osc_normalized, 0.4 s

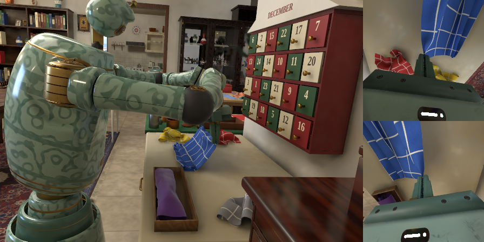R 576 -33 860, 13 0 -99, 99 1 13, 3. L 567 197 863, 13 -1 -99, -99 0 -13, 3. Base. Camera 342 -908 1118, 12 97 -21, 99 -11 6

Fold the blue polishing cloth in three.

[-0.091, -0.013, 0.440, 0.002, -0.088, -0.015, 0.91, -0.072, -0.005, 0.444, 0.001, -0.079, 0.001, 0.90, 0.000, 0.000, 0.000]
